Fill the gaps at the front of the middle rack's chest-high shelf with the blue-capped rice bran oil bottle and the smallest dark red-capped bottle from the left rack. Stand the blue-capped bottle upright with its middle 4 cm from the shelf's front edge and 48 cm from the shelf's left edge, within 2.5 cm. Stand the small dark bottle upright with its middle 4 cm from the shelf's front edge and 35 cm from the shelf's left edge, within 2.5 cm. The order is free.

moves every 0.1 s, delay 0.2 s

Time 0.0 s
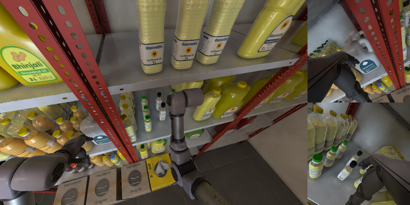C547 R526620347500600500475500597096t515488623i526605624m505606625r484606622l460602603e531631271 L422627289501600502534502406096t515512623i526395624m505394625r484394622l460398603e402636215

hold
B496500500
B485500500
B470500500
B456500500
B445500500
B440500500
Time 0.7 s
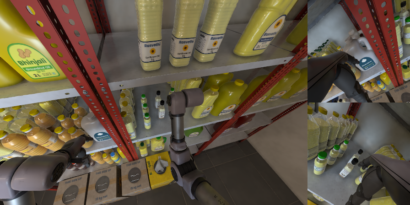C547 R526620347500600500475500597096t515488623i526605624m505606625r484606622l460602603e531631271 L422627289501600502534502406096t515512623i526395624m505394625r484394622l460398603e402637215

B440500500
B442500500
B449500500
B461500500
B475500500
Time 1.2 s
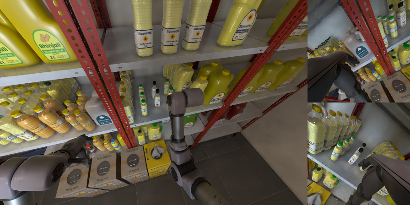C547 R526621347500600500475500597096t515488623i526605624m505606625r484606622l460602603e530631274 L422627288501600502534502406096t515512623i526395624m505394625r484394622l460398603e401636218

B490500500
hold
hold
hold
hold
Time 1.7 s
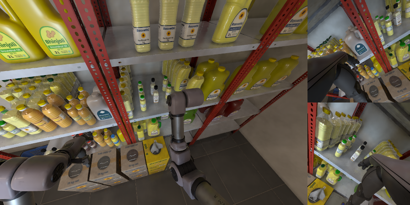C547 R526620347500600500475500597096t515488623i526605624m505606625r484606622l460602603e531631271 L422627289501600503534502406096t515512623i526395624m505394625r484394622l460398603e402637215

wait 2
R500503500 L500503500
R500508500e500508500 L500508500e500508500
R500514500e500514501 L500513500e500514501
R500518500e500519501 L500518500e499519502
R500521500e500521499 L500522500e500521499
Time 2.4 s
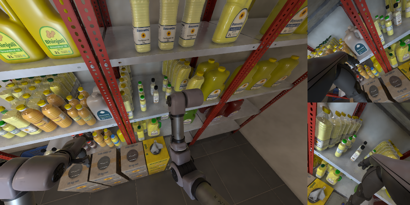C547 R526621347500600500475500597096t515488623i526605624m505606625r484606622l460602603e531632271 L422627289501600502534502406096t515512623i526395624m505394625r484394622l460398603e402637215

R500526500e501524497 L500527500e501524496
R500527500e501525497 L500527500e501524496
R500523500e500522499 L500523500e500522499
R500521500e500521500 L500521500e500521500
R500522500e500522500 L500521499e500521500
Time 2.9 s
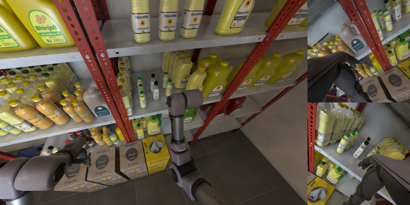C547 R526622347500600500475500597096t515488623i526605624m505606625r484606622l460602603e531632270 L422629289501600502534502406096t515512623i526395624m505394625r484394622l460398603e402637214

R500521500e500521500 L500520499e500521501
R500521500e500521500 L500521500e500521500
R500519500e500520500 L500520501e500520501
R500521500e500521500 L500522500e500521500
R500520500e500521501 L500520500e500521501
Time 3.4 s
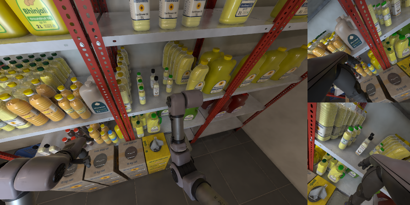C547 R526622347500600500475500597096t515488623i526605624m505606625r484606622l460602603e531633270 L422628289501600502534502406096t515512623i526395624m505394625r484394622l460398603e402638214

R500520500e500521500 L500520500e500521501
R500521500e500522500 L500521500e500521500
R500521500e500521500 L500521500e500521500
R500521500e500521500 L500521500e500521500
R500522500e500522500 L500522500e500522500
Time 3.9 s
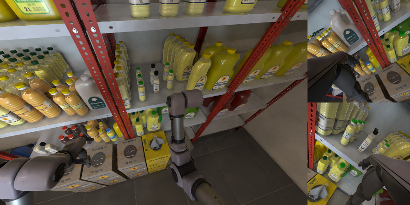C547 R526622347500600500475500597096t515488623i526605624m505606625r484606622l460602603e531632270 L422629289501600502534502406096t515512623i526395624m505394625r484394622l460398603e402637214

R500522500e500522500 L500522500e500522500
R500521500e500521500 L500521500e500521500
R500520500e500521500 L500520500e500521501
R500517500e499519502 L500517500e499520503
R500512500e499515503 L500512500e499515505
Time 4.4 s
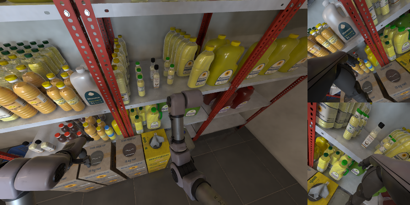C547 R526622347500600500475500597096t515488623i526605624m505606625r484606622l460602603e531632270 L422629289501600502534502406096t515512623i526395624m505394625r484394622l460398603e402637214

R500506500e499508502 L500506500e499508503
hold
R500500500 L500500500
hold
hold
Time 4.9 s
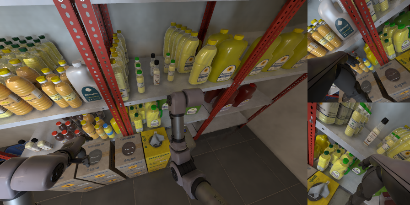C547 R526620347500600500475500597096t515488623i526605624m505606625r484606622l460602603e531631271 L422627289501600502534502406096t515512623i526395624m505394625r484394622l460398603e402636215

hold
Rr500498500
Rr502475500l502490504
Rr505445484l508461504
Rr504443458l512440482
Rr502465447l509451455
Rr500489468l504479459
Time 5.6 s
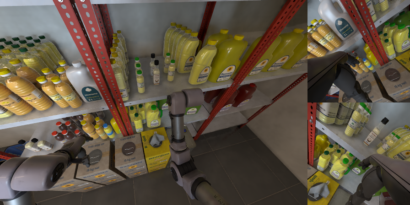C547 R526620347500600500475500597096t515488623i526605624m505606625r488561613l467573609e531631271 L422627289501600502534502406096t515512623i526395624m505394625r484394622l460398603e402636215

Rr500498489l500499479
Rr500500495l500500494
Rr500501496l500500495
Lr500502500
Lr502525500l502510504
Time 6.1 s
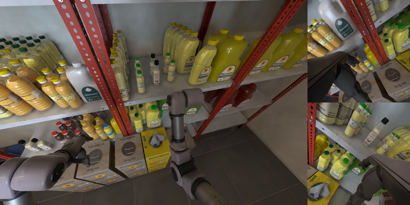C547 R526620347500600500475500597096t515488623i526605624m505606625r489539568l473537562e531631271 L422627289501600502534502406096t515512623i526395624m505394625r484394622l460398603e402636215

Lr505555484l508539504
Lr504557458l512560482
Lr502535447l509549455
Lr500509467l504521459
Lr500501486l500501479
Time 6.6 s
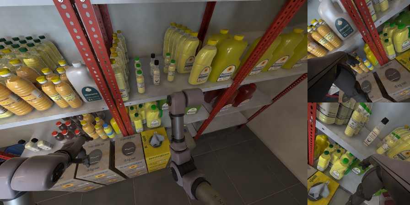C547 R526620347500600500475500597096t515488623i526605624m505606625r489540566l473537559e531631271 L422627289501600502534502406096t515512623i526395624m505394625r489456591l472453596e402636215

Lr500500496l500500494
Ll500500495
L501500501500500499500
L503501502501499498500
L505501504503498496500
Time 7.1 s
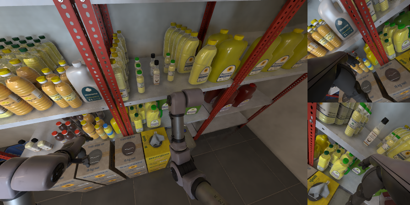C547 R526620347500600500475500597096t515488623i526605624m505606625r489540566l473537559e531631271 L422627289501600502534502406096t515512623i526395624m505394625r489460567l473463560e402636215

L508501505504498493500
L511501507504497490500
L514500509505496488500
L517500511506496485500
L519499511507495482500
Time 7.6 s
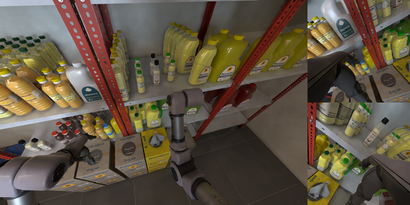C547 R526620347500600500475500597096t515488623i526605624m505606625r489540566l473537559e531631271 L427627292513599508539503408096t515512623i526395624m505394625r489460567l473463559e403637215

L521497512508493478500
L523495513508492475500
L525494513507492472500
L526491513506491469500
L526487513506490465500
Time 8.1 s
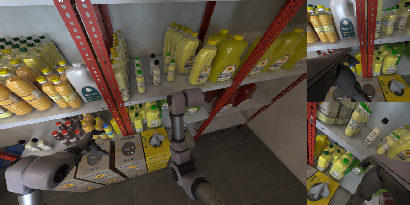C547 R526620347500600500475500597096t515488623i526605624m505606625r489540566l473537559e531631271 L439625299546585524549498413096t515512623i526395624m505394625r489460567l473463559e406640213

L523484512505489462500
L520481511503489458500
L516478511501489455500
L512475510500488453500
L506474509498488449500
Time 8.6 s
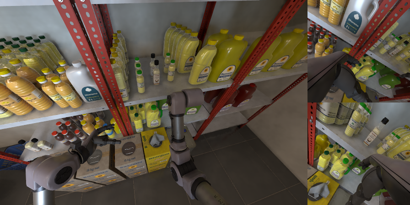C547 R526620347500600500475500597096t515488623i526605624m505606625r489540566l473537559e531631271 L453615306583537542553467422096t515512623i526395624m505394625r489460567l473463559e411645209

L499473508497489446500
L492474507495490444500
L485476506494491442500
L479480505493492441500
L473484503493494439500
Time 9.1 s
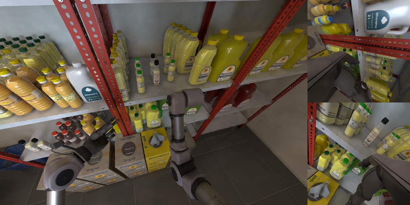C547 R526620347500600500475500597096t515488623i526605624m505606625r489540566l473537559e531631271 L452598311570461559514427434096t515512623i526395624m505394625r489460567l473463559e418649204

L468489502493495437500
L465495501494496437500
L463501500495498437500
L461507498496499436500
L460514497497500436500
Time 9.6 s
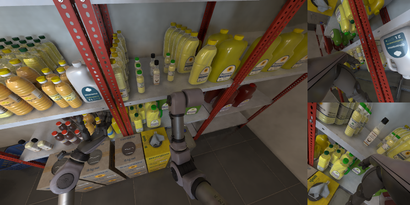C547 R526620347500600500475500597096t515488623i526605624m505606625r489540566l473537559e531631271 L433590313495429571440446441096t515512623i526395624m505394625r489460567l473463559e425653198

L461519496500500437500
L462525494502500436500
L465530493503499438500e515504489
L467533491505498440500e513503489
L469535490507496442500e514504490
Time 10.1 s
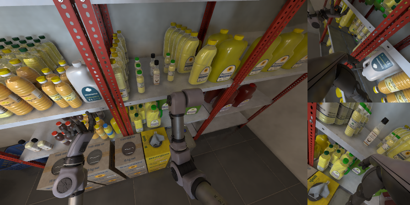C547 R526620347500600500475500597096t515488623i526605624m505606625r489540566l473537559e531631271 L410602311435477573425533443096t515512623i526395624m505394625r489460567l473463559e432656193

L472538489509495443500e515503490
L476540487511494445500e515503491
L478541486512492448500e515503491
L480542484512490451500
L482541483513488454500
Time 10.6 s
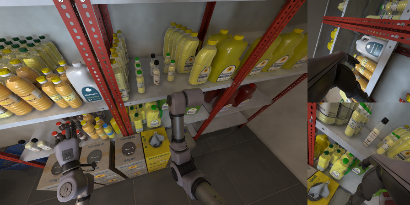C547 R526620347500600500475500597096t515488623i526605624m505606625r489540566l473537559e531631271 L396622306437533570488585449096t515512623i526395624m505394625r489460567l473463559e438657187

L485540482513487457500
L488539482512486461500
L490538482511485464500
L492536481511484468500
L493533481510484472500
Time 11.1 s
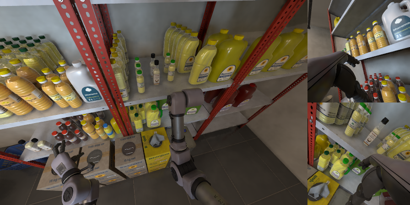C547 R526620347500600500475500597096t515488623i526605624m505606625r489540566l473537559e531631271 L388647295465560571572567479096t515512623i526395624m505394625r489460567l473463559e443657182

L494532481509484474500
L496528483508485477500
L498526483507485480500
L499523484506487483500
L499521486505488486500
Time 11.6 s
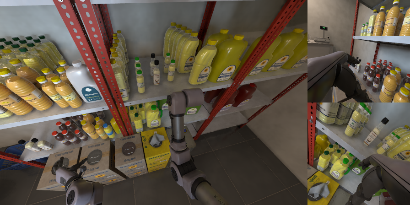C547 R526620347500600500475500597096t515488623i526605624m505606625r489540566l473537559e531631271 L385663286474562574596526512096t515512623i526395624m505394625r489460567l473463559e448657178

L499516489504490489500
L500513491503492491500
L500509493502495494500
L500506495501496496500
hold
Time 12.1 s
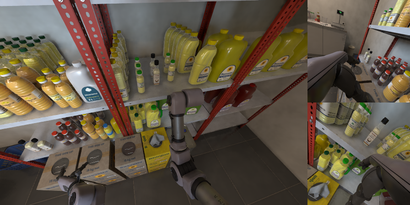C547 R526620347500600500475500597096t515488623i526605624m505606625r489540566l473537559e531631271 L385672279474561575595502531096t515512623i526395624m505394625r489460567l473463559e450657177

hold
hold
hold
R503504499501503502500t500502501i500498501m500498500 L502498509t500498501i500502501m500502500
R506509498502507505500t500505501i499495501m500494500 L504496518t500495501i499505501m500506500
R509513496503510508500t500508501i499492501m500491500 L506494526t500492501i499508501m500509500
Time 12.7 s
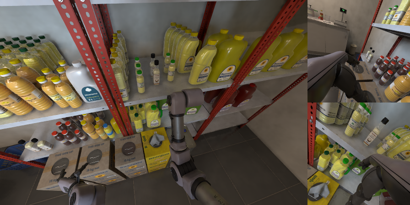C547 R526620347500600500475500597096t515488623i526605624m505606625r489540566l473537559e531631271 L385673279474561574594500533096t515512623i526395624m505394625r489460567l473463559e451657177

R510515495504512509500t500510501i499491500m500490500 L506494528t500490501i499509500m500510500
R511517495504513510500t500510500i499491500m500490500 L506494527t500490500i499509500m500510500
R512518495504514510500t500510500i499490500m500490500 L505495522t500490500i499510500m500510500
R512518495505514510500t500510500i499490500m500490500 L503497512t500490500i499510500m500510500
R511518494505513510500t500511500i499490500m500489500 L501499504t500489500i499510500m500511500
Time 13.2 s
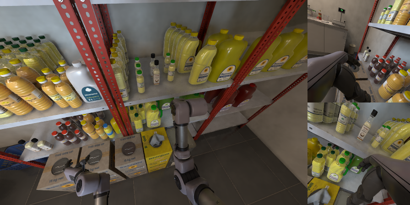C547 R530627345487599506494493600078t515500625i525593626m505594625r489540566l473537559e536639263 L387671291474561574594500533078t515500625i525407626m505406625r489460567l473463559e454658190

R511519494504514510500t500503500i500500499m500499500 Lt500489500i499510500m500511500
R512519494504514510500t500513499i500495500m500494499r500500498l500500499 Lt500496500i500501500m500502500r500500499
R511518495505514510500t500501500i500497500m500497500r500500499l500500501 Lt500487498i500506499m500506498r500500497l500500498
R511519494505514510500t500502500i500495500m500496500r500500501l500500501 Lt499500500i500503500m500503500r500501500l500500501
R510518494504513510500t500508499i500495499m500496499r500500499l500500499 Lt500501500i500501500m500500501r500500501l500500501
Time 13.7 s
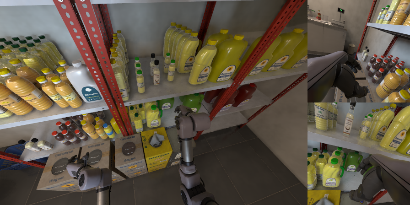C547 R536636343472594519521486597054t515513624i524583625m505583625r489540566l473537559e543649250 L388670294474562574594500533049t515485625i523421626m505421625r489460566l473463559e455658193

R511518494504514510500t500501500i500499500m500499500r500500501l500500499 Lt500503501i500500501m500500501
R511518495505514510500t500498500l500500501 Li500501500
R511519494505514510500r500500501l500500501 Li500501500
R511519494504514510500
R511519494504514510500
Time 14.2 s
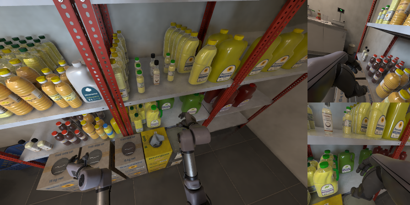C547 R541645340462586535547485587045t515518624i523578625m505578625r489540566l473537559e548655235 L388670294474562574594500533044t515483625i523424626m505424625r489460566l473463560e455658193

R510519495504513509500
R509519494505513510500
R509518494505514510500
R510519494504514510500
R510518495504513510500
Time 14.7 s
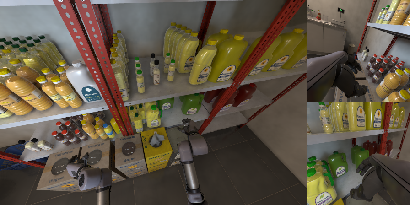C547 R547655338458575551569489571048t515515624i523578625m505578625r489540566l473537560e551657222 L388670294474562574594500533044t515483625i523424626m505424625r489460566l473463560e455658193

R509517495504513509500
R508515496504512508500
R505511497503509506500
R503507498502505503500
hold
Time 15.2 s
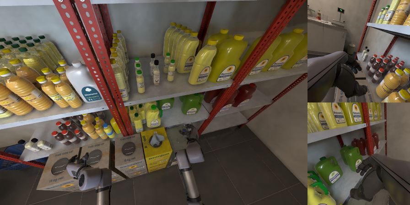C547 R551663336461564566585498552048t515515624i523578625m505578625r489540566l473537560e552658213 L388670294474562574594500533044t515483625i523424626m505424625r489460566l473463560e455658193

hold
hold
B501502500
B502507500
B503514500
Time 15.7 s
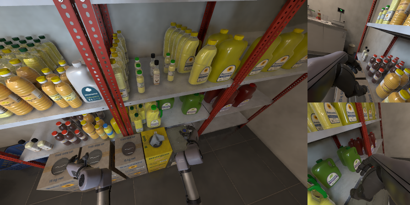C547 R552665335462561569587500548048t515515624i523578625m505578625r489540566l473537560e552658211 L388670294474561574594500533044t515483625i523424626m505424625r489460566l473463560e455658193

B505522500
R499500500 B507530500
B508537500
L498499500 B509543500
B510550500
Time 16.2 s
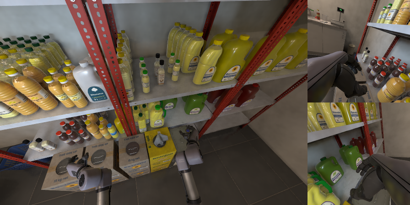C547 R553665335462561569587499549048t515515624i523578625m505578625r489540566l473537560e552658211 L388670294474562574594500533044t515483625i523424626m505424625r489460566l473463560e455658193

B512554500
B513560500
B514564500
B514567499
B515570499
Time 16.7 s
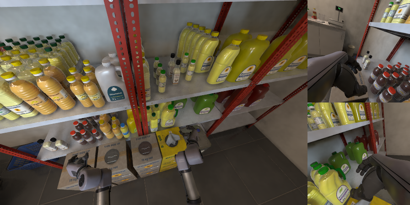C547 R552665336462561569587499549048t515515624i523578625m505578625r489540566l473537560e556658212 L388670294474561574594500533044t515483625i523424626m505424625r489460566l473463560e459658193

B515571500
B516572500
B516571500
B516572500
B515571500
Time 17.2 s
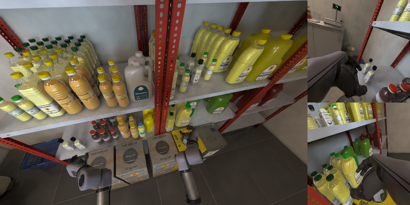C547 R552665335462561569587500549048t515515624i523578625m505578625r489540566l473537560e557658212 L388670294474561574594500533044t515483625i523424626m505424625r489460566l473463560e459658193

B514568500
B514564500
B513560500
B512556499
B511549500
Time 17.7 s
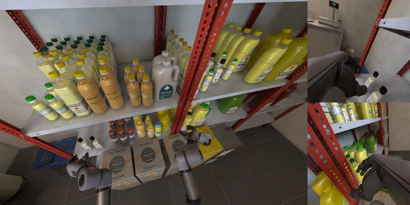C547 R553665335462562569587499548048t515515624i523578625m505578625r489540566l473537560e556658212 L388670294474562574594500533044t515483625i523424626m505424625r489460566l473463560e459658193

B510544500
B508537500
B506531500
B505523500
B503516500
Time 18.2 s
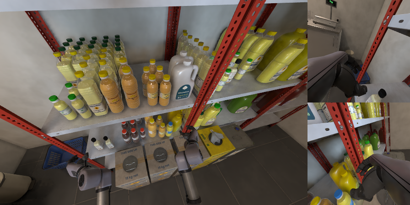C547 R552665336462561569587500548048t515515624i523578625m505578625r489540566l473537560e553658211 L388670294474561574594500533044t515483625i523424626m505424625r489460566l473463560e455658193

B502508500
hold
hold
hold
hold
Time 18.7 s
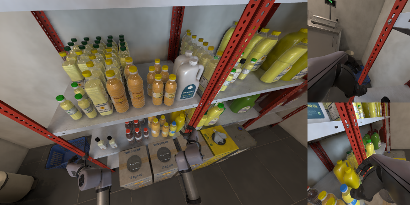C547 R552665335462561569587500548048t515515624i523578625m505578625r489540566l473537560e553658211 L388670294474561574594500533044t515483625i523424626m505424625r489460566l473463560e455658193

R499501501
R498508508
R496515516
R493522523
R491527527
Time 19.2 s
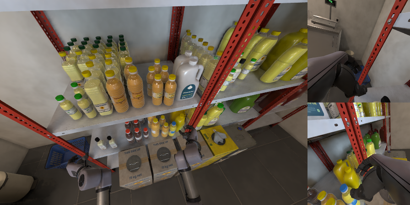C547 R552667338462562569587500549048t515515624i523578625m505578625r489540566l473537560e553658212 L388670294474562574594500533044t515483625i523424626m505424625r489460566l473463560e455658193

R490529530
R489528530
R488525528
R488521523
R490516517
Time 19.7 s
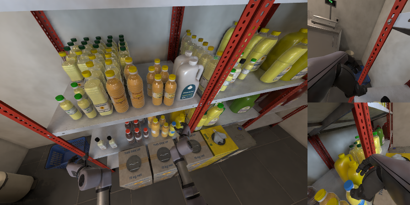C547 R547681353462561569587499549048t515515624i523578625m505578625r489540566l473537560e552657225 L388670294474561574594500533044t515483625i523424626m505424625r489460566l473463560e455658193

R492513513
R494510511
R495508509
R497505505499499501500
hold
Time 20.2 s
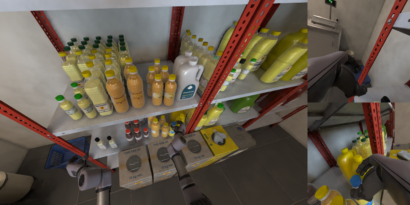C547 R542689361462561569587499548048t515515624i523578625m505578625r489540566l473537560e550655235 L388670294474561574594500533044t515483625i523424626m505424625r489460566l473463560e455658193

R500499500500500500500
hold
R500500500
hold
hold
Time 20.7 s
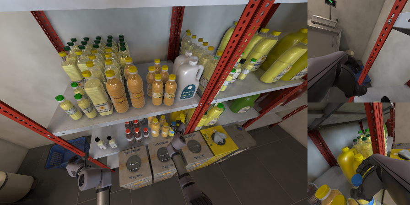C547 R542690362461562569587500549048t515515624i523578625m505578625r489540566l473537560e550655237 L388670294474561574594500533044t515483625i523424626m505424625r489460566l473463560e455658193

hold
R501500500
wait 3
Rt500504500i500497500m500497500
Rt500505500i500495500m500495500
Rt500505500i500495500
Rt500504500i500495500m500495500
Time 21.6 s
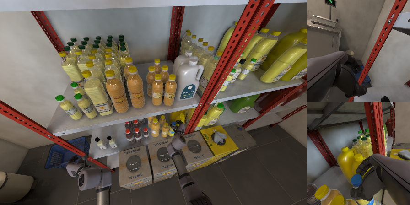C547 R542690362461562569587500549044t515517624i523576625m505576625r489540566l473537560e550655236 L388670294474561574594500533044t515483625i523424626m505424625r489460566l473463560e455658193

Rt500504500i500495500m500495500
Rt500504500i500495500m500495500
Rt500504500i500495500m500495500
Rt500499500i500499500m500499500
Rt500506499i500498499m500498499r500500499l500500499
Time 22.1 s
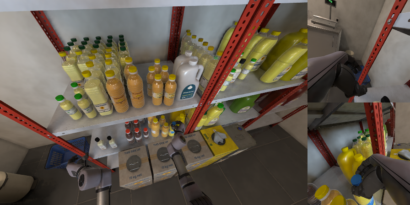C547 R542690362461562569587500549031t515523624i522569626m505569625r489540566l473537560e550655237 L388670294474561574594500533044t515483625i523424626m505424625r489460566l473463560e455658193

Rt501512497i500495498m500496498r500500497l500500497
Rt501516496i499493498m500493497
Rr500500497l500500497
R500496500i499492499m500492498r500500497
R500489499r500500497l500500498
R501480497i499492498r500500497l500500498
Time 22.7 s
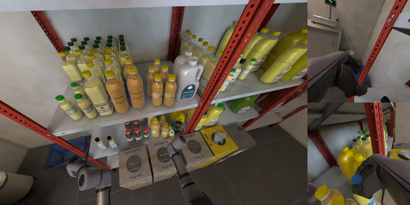C547 R542690362461562569587500549028t515525624i522568625m505568625r489540563l473537556e550655237 L388670294474561574594500533044t515483625i523424626m505424625r489460566l473463560e455658193

R502473493t503514497r500501497l500501498
R504470484
R507471471r500501498l500501498
R510474462
R512477458
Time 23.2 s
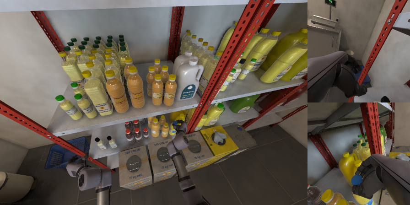C547 R543680358461562569587500549028t514525624i522567625m505568625r488541558l473538553e549656232 L388670294474561574594500533044t515483625i523424626m505424625r489460566l473463560e455658193

R511480460t503515496r500501499l500501499
R509482465
R506487476
R503494489
hold
